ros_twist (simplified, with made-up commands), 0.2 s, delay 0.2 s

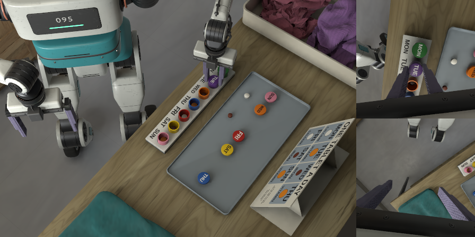R 464 -58 282, 0 0 -100, 0 100 0, 128. L 212 437 49, 0 0 -100, 43 90 0, 37. Base. Camera 1179 257 1562, -48 3 -88, 11 99 -3

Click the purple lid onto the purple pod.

right_twist: {linear: {x: 0.000, y: 0.000, z: 0.000}, angular: {x: 0.00, y: 0.00, z: 0.00}}
right_gripper: {position: 0.128}
left_twist: {linear: {x: 0.000, y: 0.000, z: 0.057}, angular: {x: 0.00, y: 0.00, z: 0.00}}
left_gripper: {position: 0.000}
cmd_vel: {linear: {x: 0.000, y: 0.000}, angular: {z: 0.00}}
